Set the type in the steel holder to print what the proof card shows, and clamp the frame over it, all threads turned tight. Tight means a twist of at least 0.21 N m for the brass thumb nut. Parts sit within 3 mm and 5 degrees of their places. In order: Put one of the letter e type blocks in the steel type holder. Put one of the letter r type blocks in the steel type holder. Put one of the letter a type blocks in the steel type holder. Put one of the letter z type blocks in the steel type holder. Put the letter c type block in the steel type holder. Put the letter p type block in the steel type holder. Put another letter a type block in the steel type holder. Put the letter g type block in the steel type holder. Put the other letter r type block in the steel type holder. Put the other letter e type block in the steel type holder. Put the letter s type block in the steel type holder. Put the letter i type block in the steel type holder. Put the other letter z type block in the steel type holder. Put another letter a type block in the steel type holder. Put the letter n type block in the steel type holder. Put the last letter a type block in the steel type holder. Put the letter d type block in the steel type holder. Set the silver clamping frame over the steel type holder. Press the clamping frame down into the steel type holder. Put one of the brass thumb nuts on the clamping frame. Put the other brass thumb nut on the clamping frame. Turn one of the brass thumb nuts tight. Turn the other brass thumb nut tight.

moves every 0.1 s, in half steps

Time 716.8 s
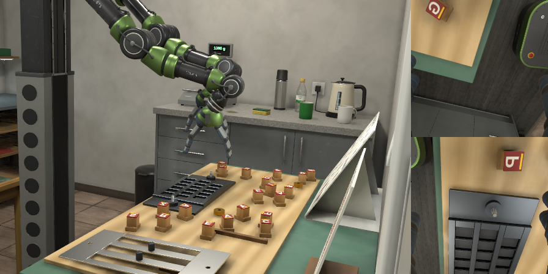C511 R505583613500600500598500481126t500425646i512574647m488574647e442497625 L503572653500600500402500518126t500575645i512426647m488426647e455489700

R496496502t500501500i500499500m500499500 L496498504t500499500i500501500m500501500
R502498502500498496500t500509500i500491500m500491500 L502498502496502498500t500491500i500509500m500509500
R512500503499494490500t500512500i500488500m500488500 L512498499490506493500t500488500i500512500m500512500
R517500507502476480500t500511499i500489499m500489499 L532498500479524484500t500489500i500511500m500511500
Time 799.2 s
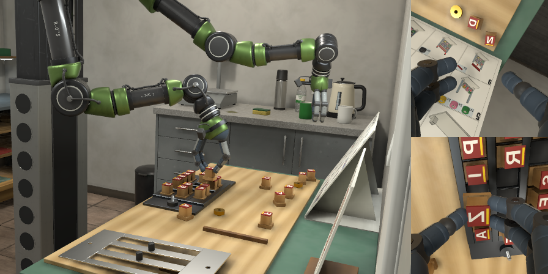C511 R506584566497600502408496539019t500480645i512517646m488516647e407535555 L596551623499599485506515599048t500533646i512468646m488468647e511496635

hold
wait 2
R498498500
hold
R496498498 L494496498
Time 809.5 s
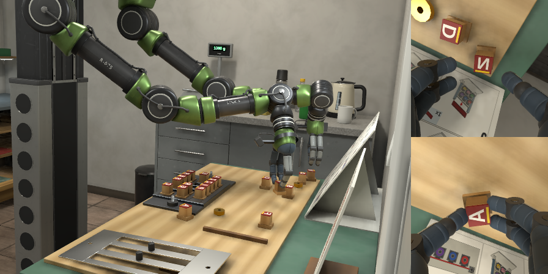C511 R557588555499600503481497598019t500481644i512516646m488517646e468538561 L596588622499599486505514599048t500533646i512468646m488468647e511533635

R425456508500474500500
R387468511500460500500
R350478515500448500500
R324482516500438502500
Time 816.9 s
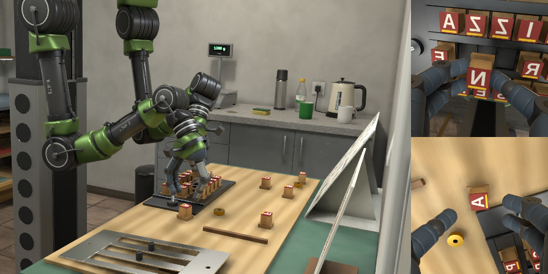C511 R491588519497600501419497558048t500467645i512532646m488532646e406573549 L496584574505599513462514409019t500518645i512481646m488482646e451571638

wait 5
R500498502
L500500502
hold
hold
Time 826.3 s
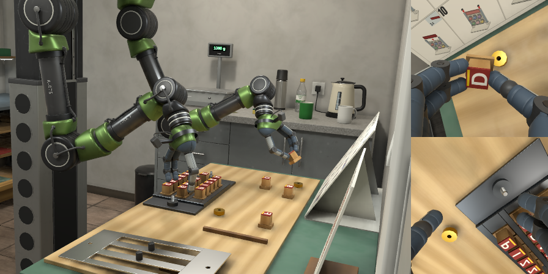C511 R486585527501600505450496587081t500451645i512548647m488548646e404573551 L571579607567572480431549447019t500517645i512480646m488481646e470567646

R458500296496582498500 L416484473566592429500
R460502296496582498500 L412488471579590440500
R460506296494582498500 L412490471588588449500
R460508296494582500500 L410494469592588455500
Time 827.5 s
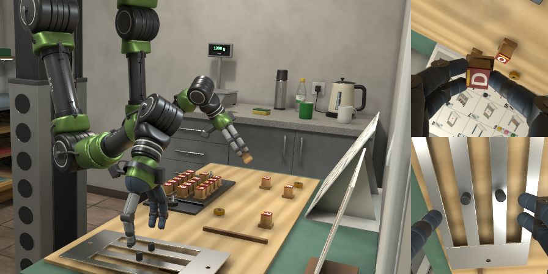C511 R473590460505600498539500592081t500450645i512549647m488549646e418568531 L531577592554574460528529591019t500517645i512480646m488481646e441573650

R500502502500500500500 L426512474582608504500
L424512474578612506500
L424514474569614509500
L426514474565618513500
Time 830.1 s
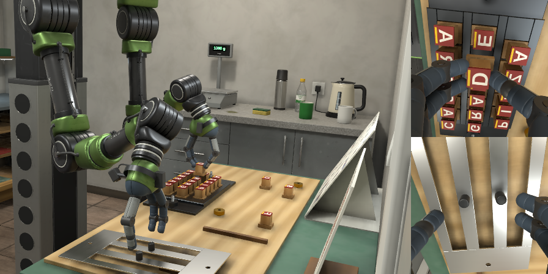C511 R473593461504600498539500592072t500455646i512544647m488544646e417568532 L500586582496600502592504462019t500517645i512481646m488481646e441573648

R498544504t500512500i500488500m500488500 L502544502
R498534502t500503500i500498500m500497500 L500538502500500502500t500491497
R498522502t500502500i500497500m500498500 L498532502
R498512502t500503500i500498500m500498500 L498526500
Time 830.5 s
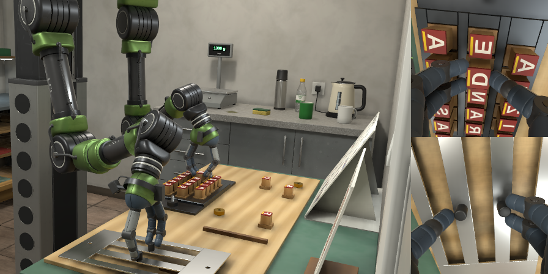C511 R473599461504600498539500592055t500464646i512536647m488535646e416569533 L500593582495600501592505461019t500517645i512481646m488481646e440573650

Rt500508499i500494499m500494499 L498520502
Rt500512498i500491499m500491499 L498512502
hold
Rt500511498i500490499m500491499
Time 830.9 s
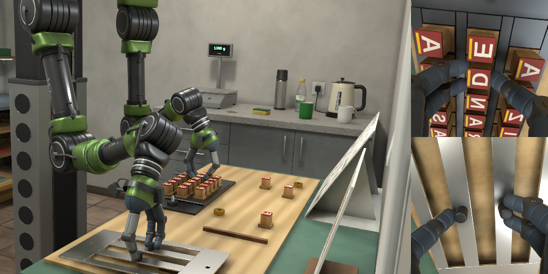C511 R473600461505600498539500592050t500467645i512534647m488533646e416569533 L500595582495600501592505461019t500517645i512481646m488481646e439573651

Ri500491499
Rt500509498i500492499m500493499 L500502502
Rt500508499i500493499
R500498502t500507499i500494499m500494499 Lt500493498i500505499m500506499
R500488502i500495499m500495499 Lt500498499i500502499m500502499
R500476502t500507499 L498498502t500501500i500499500m500499500
R500452500 L498490502t500502500i500498500m500498500
R500430500i500494499 L498478502t500503500i500497500m500497500
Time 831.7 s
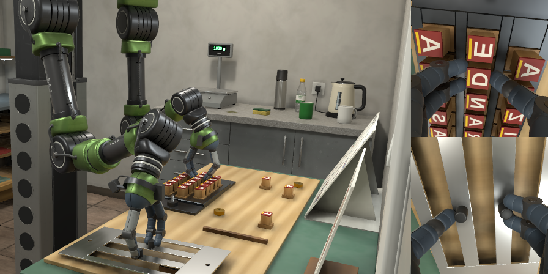C511 R473598461504600498539500592050t500466645i512534647m488533646e416569533 L500595582495600501592505461022t500519645i512479646m488480646e439574651

R498418502 L498462502498498500500t500504500i500496500m500496500
R498416502 L496454498494494504500t500514500i500488500m500488500
R498432502 L493462487483478515500i500490500m500490500
R500454502 L490476475468460526500
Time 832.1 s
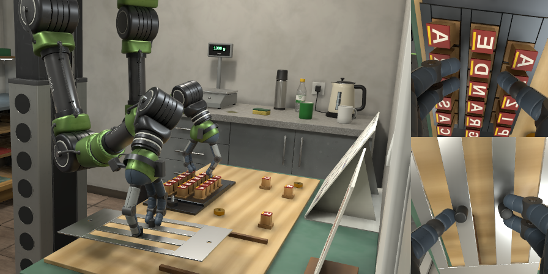C511 R473586461505600498539500592050t500466645i512534647m488533646e419567530 L500590581494600499593505463039t500528645i512472646m488472646e441573649

L489484463453434540500t500504500i500497500m500497500
L492484453440416554500
L502476448435402561500
R498496504 L514466449433396567500
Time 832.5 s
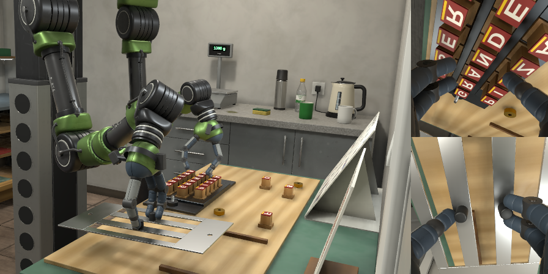C511 R473583461504600498539500592050t500466645i512534647m488533646e420567529 L498586573476590464597526499049t500534645i512467646m488467646e442573649

R498496506 L529458456436394569500
R499496512500496500500 L545450465438392571500
R505494539500484498500 L560448479442392574500
R512490573498470498500 L571446493446390576500
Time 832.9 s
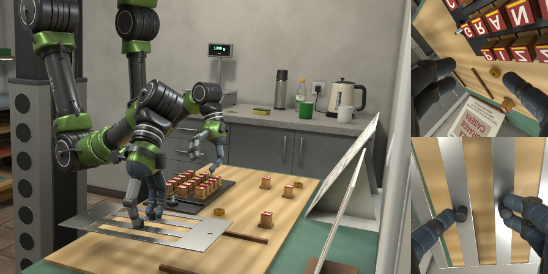C511 R473582462505600498537500593050t500466645i512534647m488533646e420567530 L503579565480561423568565533050t500534645i512467646m488467646e442573650

R521488616498454496500 L582450508450390578500
R527484648498440496500 L588454525452392581500
R529484669500430494500 L591464541455394583500
R530486677500426494500 L592472553457394587500
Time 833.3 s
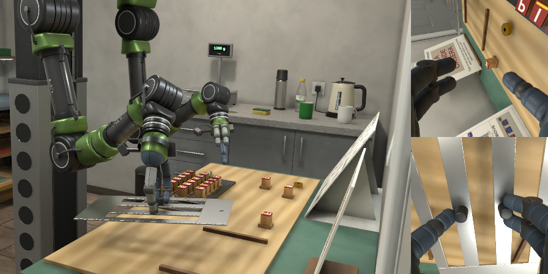C511 R477581479507600499514500599050t500466645i512534647m488533646e413571540 L516571566506537407518591538050t500534645i512467646m488467646e443573651

R532488681502424494500 L589484567461396589500
R532492681502424494500 L582496577463396593500
R532494681502424494500 L573508588465400596500
R532498683504424494500 L561518595466402600500
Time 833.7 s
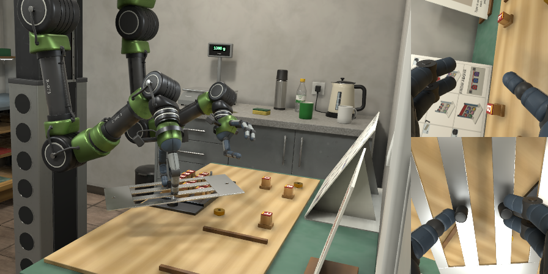C511 R483580511509600502469501595050t500466645i512534647m488533646e405573549 L532569578546531417450587505050t500534645i512467646m488467646e443573652

R532500683504424494500 L544526600468406602500
R532504683506424494500 L528532602470408606500
R534506681506424494500 L508538601472412608500
R534508679506424496500 L492540600473416612500
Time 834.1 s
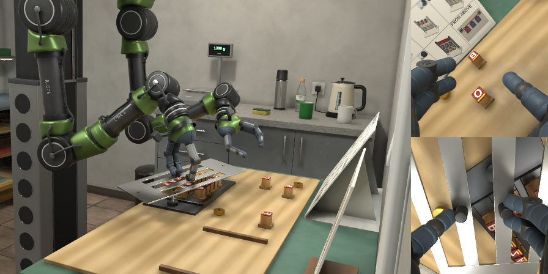C511 R489580539510599508433501574050t500466645i512534647m488533646e401573552 L539574594560551438420544459050t500534645i512467646m488467646e443573653

R533510671506428496500 L473538594473420616500
R528510657506434496500 L455534587475424618500
R521508620506450496500 L436524579474430622500
R514504581504466498500 L422514572476436625500
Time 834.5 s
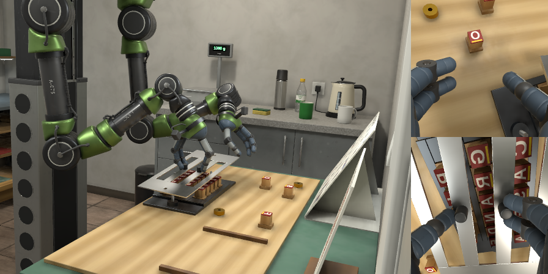C511 R494582564507599513411500545050t500466645i512534647m488533646e402573554 L534580609541577452436487424050t500534645i512467646m488467646e442573654

R507500543 L413500561477444621500
L414490551479452613500
L431486537485466587500
L450486522490478557500
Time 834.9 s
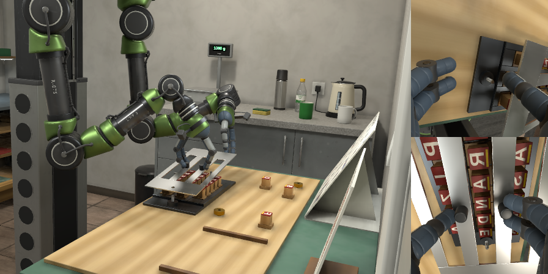C511 R496582570506599515408500538050t500466645i512534647m488533646e404573554 L520580618503586449479451416050t500534645i512467646m488467646e442573655

L471490512496490532500
hold
hold
hold
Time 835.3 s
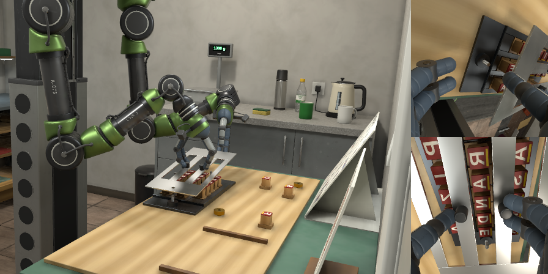C511 R496582570506599515408500538050t500466645i512534647m488533646e404573554 L517579620494585447490447416050t500534645i512467646m488467646e442573655

hold
hold
hold
L498498498
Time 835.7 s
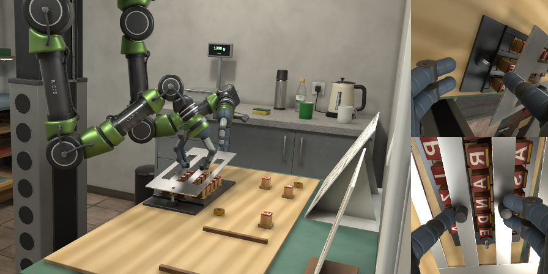C511 R496582570506599515408500538050t500466645i512534647m488533646e404573554 L517579620494585447490447416050t500534645i512467646m488467646e442573655

R496498498 L498498496
hold
hold
hold
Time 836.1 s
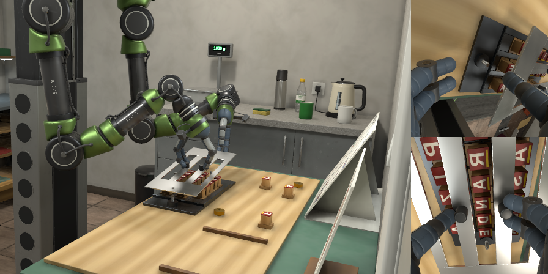C511 R495583569506599515408500538050t500466645i512534647m488533646e404573554 L517579619494585447490447416050t500534645i512467646m488467646e442573655

hold
R498502498502500500500 L487508481500506500500
R498508498 L479518462500516500500
R498516498502498500500 L470528444500526500500
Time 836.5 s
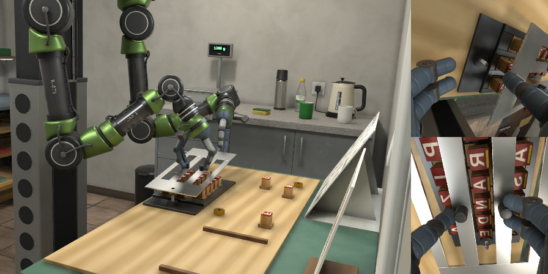C511 R495583569506599515408500538050t500466645i512534647m488533646e403573554 L516580618493585447489447416050t500534645i512467646m488467646e442573655

R496520498 L465532433500532500500
R496520500 L465532433498534500500
R498518500 L467528437498532500500
R498518500 L472518446498524500500
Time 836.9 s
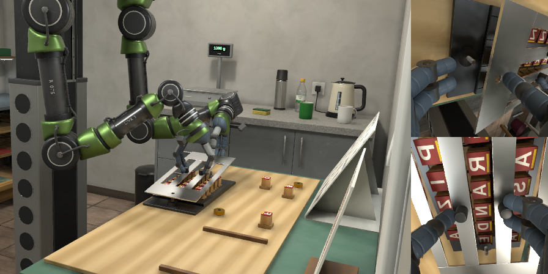C511 R495587569506599516407499538050t500466645i512534647m488533646e401573554 L510586607483585449474447420050t500534645i512467646m488467646e442573654

R498518500 L477508456500516500500
R498518500 L484500469
R498516500 L489494481
R498510500 L493492489
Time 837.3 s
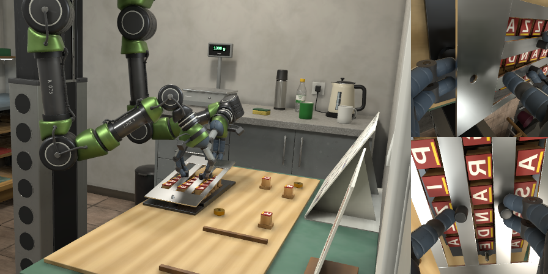C511 R495589569506599516407499538050t500466645i512534647m488533646e400573553 L508587601480585451468447422050t500534645i512467646m488467646e443573653

L496492496
L496494498
hold
R498498500
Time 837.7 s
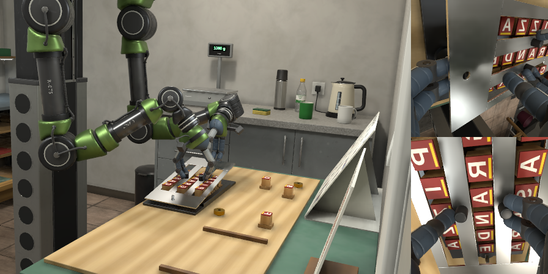C511 R495591569506599516407500538050t500466645i512534647m488533646e399573553 L507586600479585451468447422050t500534645i512467646m488467646e443573653

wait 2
Rt500506499i500495499
R498496500t500501500i500499500m500499500
R498492500t500495500i500504500m500504500
R498486500t500494500i500506500m500506500 L498502502
R498482500t500494500i500506500m500506500 L500506502
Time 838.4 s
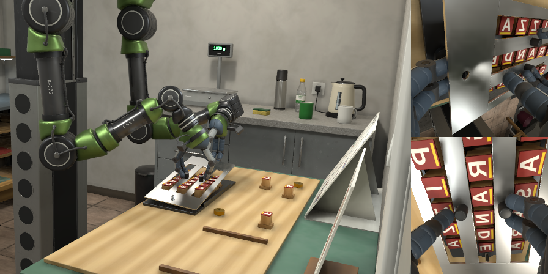C511 R495590569506598516407500538057t500462645i512537647m488536646e400573553 L507586600479585451468447422050t500534645i512466646m488467646e442573653

R498478500 L500514504
R498478500t500499500i500501500m500501500 L500522504i500501501
R498478500 L500530506
R496484500 L500536506
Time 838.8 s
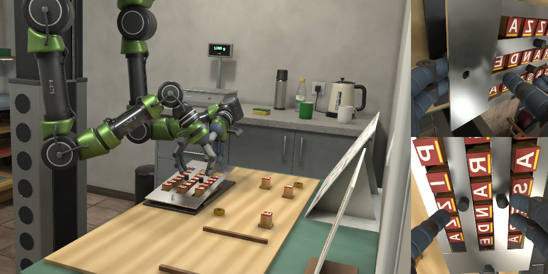C511 R495587569506598516407500538063t500459645i512540647m488540646e401573554 L507589601479584451468446422051t500534645i512466647m488467646e442573654

R498488500 L500538506
L500528504
L500516504
Li500501499
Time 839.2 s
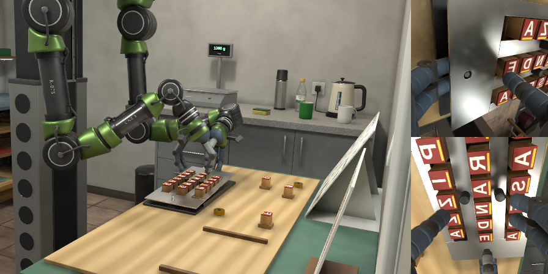C511 R495585569506598516407500538063t500459645i512540647m488540646e402573554 L508594602479584451468446422050t500534645i512467647m488467647e441573654

hold
hold
hold
R503496490498502500500t500504500i500496500m500496500 L500504502
R510494475t500505500i500495500m500495500 L500510506i500498500
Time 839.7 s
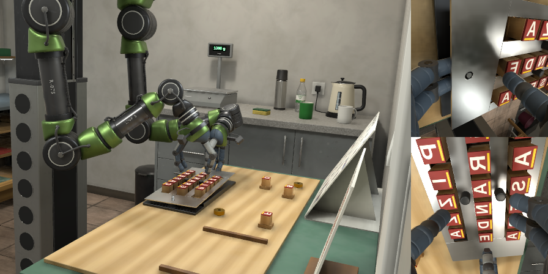C511 R496585569506599516407500538062t500460645i512539647m488539646e402573554 L508594602479585451468447422049t500534645i512469646m488467646e441573654

R529492436494508504500t500505500i500495500m500495500 L501512508i500497501
R548490397489510507500t500501500i500499500m500499500 L501510510
R565496361485514511500t500506499i500495499m500496499 L501508510i500493502
R577504339483516513500t500503500i500498500m500498500 L503504510500500500500i500490502
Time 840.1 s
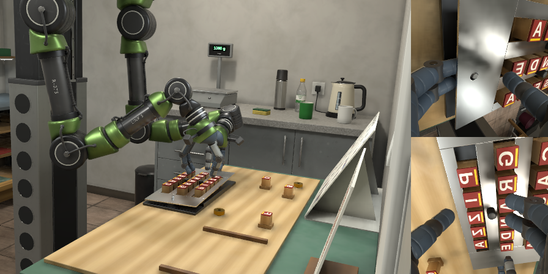C511 R502584555504599511409498542053t500465645i512535647m488535646e409572553 L508596603480585451468447422046t500534645i512475645m488467646e441573654

R572514341483516513500t500507499i500494499m500494499 L503502512i500487503
R563522358485516511500t500499500i500500501m500500501 L503498514i500486502
R544528399i500501500 L501484510i500495500
R525532438492506503500 L500472506i500501499
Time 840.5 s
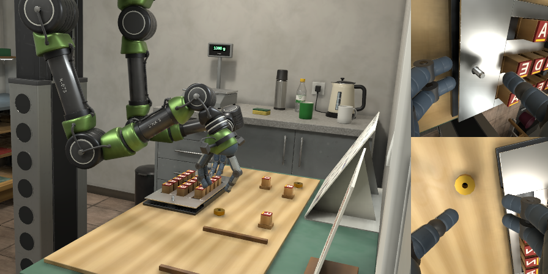C511 R512587532497600504413496550048t500468645i512532647m488533647e422569549 L509596605480585451468447422052t500534645i512462647m488467646e441573654

R510534471i500501500 L502458502i500504499
R503532488 L510448501502494498500
R500522498 L540452497510478497500i500503500
L577462494518460495500
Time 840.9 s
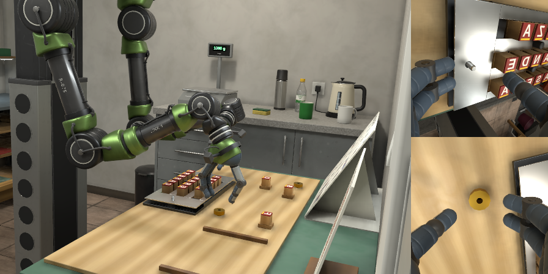C511 R514592529497600502414496551050t500466645i512533647m488533647e422569548 L510590605481585451469447421051t500534645i512466646m488467646e443573654

L623474489531436494500
L660478486540418495500
R498500500 L684484482546404500500
L696488481548398504500
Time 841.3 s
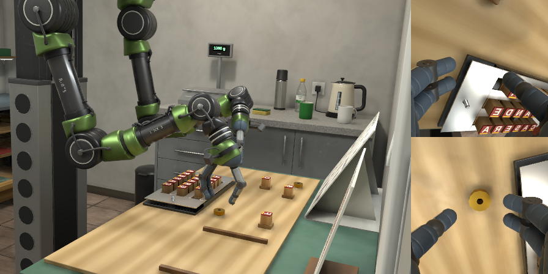C511 R514593529497600502414496551050t500466645i512533647m488533647e421569548 L534586604499594466504466406050t500534645i512467646m488467646e454572651

R498500500 L702496480547396510500
L700502481545398514500
L686506482539406517500
L662510484533418517500
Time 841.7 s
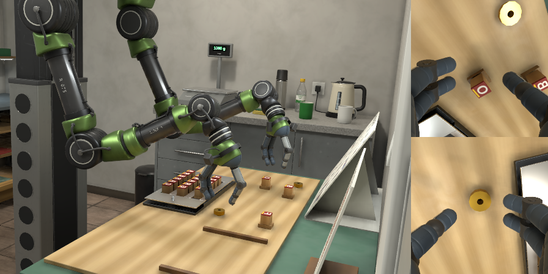C511 R514593529497600502414496551050t500466645i512533647m488533647e421570548 L562586601503599489550489414050t500534645i512467646m488467646e477564643

L615518489523442512500
L569524493513464507500
L530530498
L510530501
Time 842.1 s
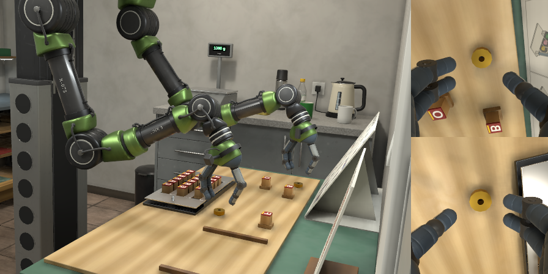C511 R514593529497600502414496551050t500466645i512533647m488533647e421570548 L580590599497600502575503434050t500534645i512467646m488467646e489556637

L500522500
L498514500
hold
hold
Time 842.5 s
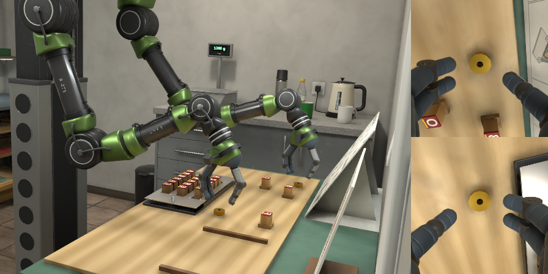C511 R514593529497600502414496551050t500466645i512533647m488533647e421570548 L581593599497600502576503435050t500534645i512467646m488467646e489556637

hold
hold
R498514502t500503501i500496500m500495500 L498514500t500496500i500504500m500504500
R496532502t500504501i500495500m500494500 L498530500502500500500t500495500i500505500m500505500
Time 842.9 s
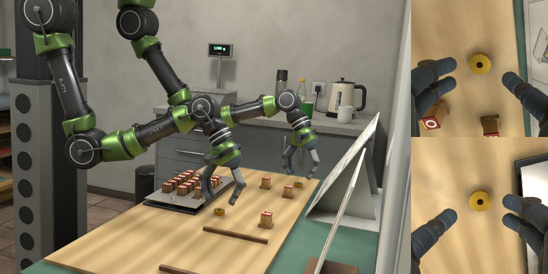C511 R514594529497600502414496551046t500468646i512532647m488531647e421570548 L581594599498600502576503435047t500532645i512469647m488468646e488556637

R496544502t500505500i500495500 L498542500t500495500i500505500m500505500
R496544502t500506500i500495500m500494500 L498544500t500495500i500505500m500505500
R498534500t500506500i500495500m500494500 L498536500t500495500i500505500m500505500
R498524500t500505500i500495500m500494500 L498526500t500495500i500505500m500505500
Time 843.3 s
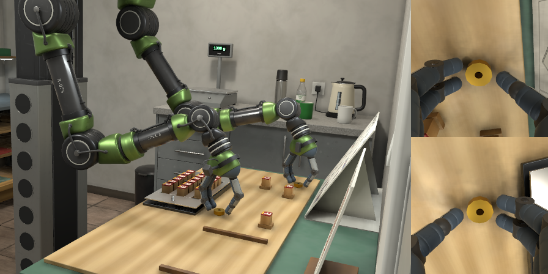C511 R514601529497600502414496551033t500475646i512525647m488524647e419570549 L581601599497600503576504435034t500526645i512475647m488474646e488557637

R498514500t500505500i500495500m500494500 Lt500495500i500505500m500505500
Rt500505500i500495500m500494500 Lt500495500i500505500m500505500
Rt500505500i500495500m500494500 Lt500495500i500505500m500505500
Rt500505500i500495500m500494500 Lt500495500i500505500m500505500
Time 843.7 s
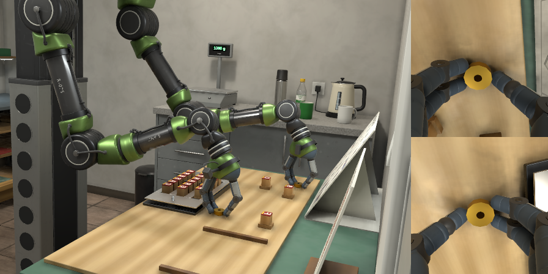C511 R514602529497600502414496551023t500479646i512520647m488518647e418570549 L581602599497600503576504435024t500521646i512480647m488480647e487557637

Rt500501500i500495500m500499499 Lt500498500i500505500m500505500
Rt500502499i500499500m500497499 Li500501500m500501500
Rt500507498i500497499m500494498 Lt500494498i500503499m500504499
R498494500t500512496i500493497m500490497e502492500 L498494502t500489496i500507497m500507497e502492500
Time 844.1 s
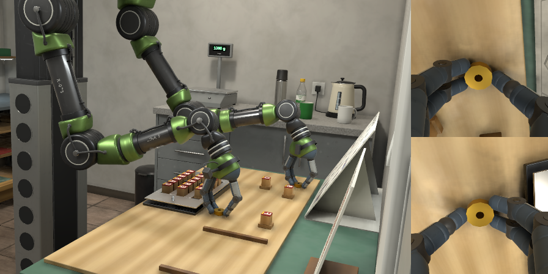C511 R514602529497600502414496551021t500480646i512518647m488517647e418570549 L581602599497600503576504435022t500520645i512482647m488481647e487557637

R498484500t500515494i500490496m500488496e502482500 L498484502t500486494i500509496m500510496e502482500
R498468500e502468500 L498468502t500487495e502468500
R498454500t500513495m500488496e502456500 L498452500i500510497m500510497e502454498
R498440500e504446498 L496438500e502446498
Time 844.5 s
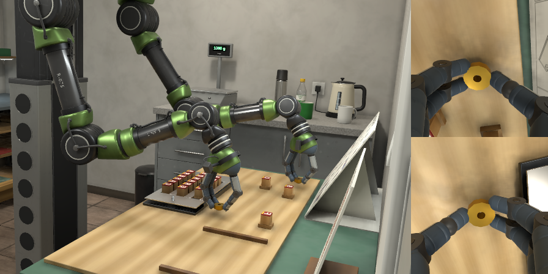C511 R514597529497600502414496551019t500482645i512518646m488517647e418567549 L581597600497600503576504435020t500518644i512482646m488481646e487553637

R498430500e506442498 L496430500e504440498
R498430500e506440498 L498430500e504440498
R498434500e506442498 L498434500e504440498
R498442502e504442500 L498440500e504442498
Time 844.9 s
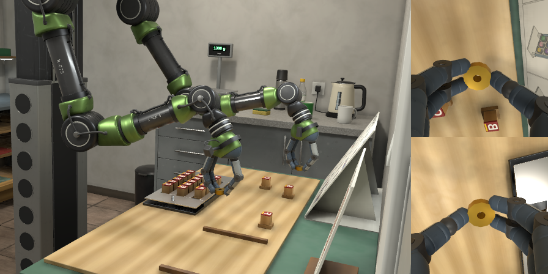C511 R514587529497600502414496551019t500482645i512518646m488517647e418558549 L581587599497600503576504435020t500518644i512482646m488481646e487544637

R498442502e502444500 L498442500e502442498
R498446502e502444500 L498444500e502442498
R498444500e502444500 L498444500e502442498
R498442500e504444498 L498442500e502442498
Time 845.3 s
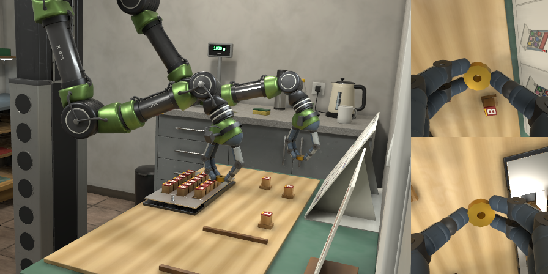C511 R514578529497600502414496551019t500482645i512518646m488517647e418549549 L581578599497600503576504435020t500518644i512482646m488481646e487535637

R498444500e502444498 L498444500e502442500
R498444500e502444498 L498442500e502442500
R498444500e502444500 L498444502e502442500
R498442500e502444498 L498442502e502442500
